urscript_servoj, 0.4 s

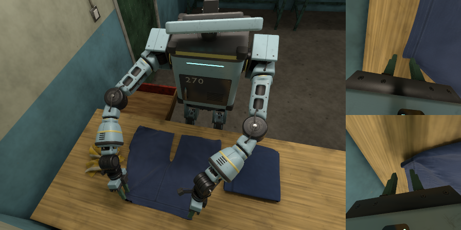R joints 80 34 -99 49 107 -40 88, 645 -299 871, 40 30 -87, -89 -9 -44, 34. L joints 80 5 -99 44 75 -44 -43, 645 42 871, 42 -20 -88, -91 -5 -42, 34. Torso joints 520. Base. Camera 816 103 1893, -55 -23 -80, -26 96 -10
servoj([1.3882, 0.5857, -1.7198, 0.8532, 1.8595, -0.6956, 1.5300]) # right
rq_move(176) # right
servoj([1.3892, 0.0875, -1.7288, 0.7647, 1.3171, -0.7698, -0.7580]) # left
rq_move(176) # left
set_torso([0.520])
set_base([0.000, 0.000, 0.0000])

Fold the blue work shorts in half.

servoj([1.5122, 0.6427, -1.8240, 1.0494, 1.7219, -0.7974, 1.5704]) # right
servoj([1.4663, 0.1129, -1.7426, 0.8769, 1.3868, -0.9273, -0.5141]) # left
